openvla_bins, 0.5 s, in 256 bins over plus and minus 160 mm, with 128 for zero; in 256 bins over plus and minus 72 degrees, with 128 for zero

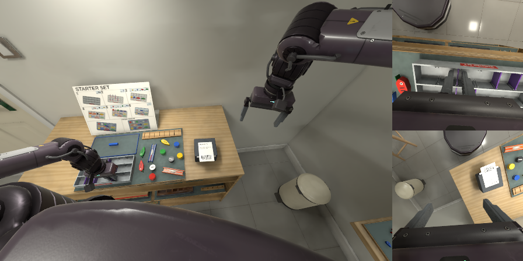R 229 -38 488, 0 61 80, -97 -19 14, 110. L -416 235 668, 0 61 80, -99 9 -7, 16. Base. Camera 1553, 0 -60 -80

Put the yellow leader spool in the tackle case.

128 128 128 128 128 128 255 141 110 112 128 130 130 96 128 128 128
